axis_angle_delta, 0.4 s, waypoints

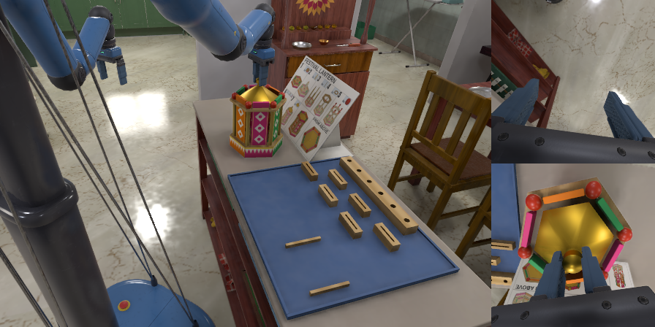R 690 -114 1077, 0 0 -100, 45 89 0, 26. L 482 418 1041, 0 0 -100, 0 100 0, 94. Base. Camera -376 -631 1535, 72 38 -57, 49 -87 3

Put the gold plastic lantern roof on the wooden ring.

right position: 0.0 0.0 -0.7; rotation: 0.01 -1.00 0.01 0.1; gripper: 1.4
left position: 0.0 0.0 0.0
base: 0.0 0.0 0.0
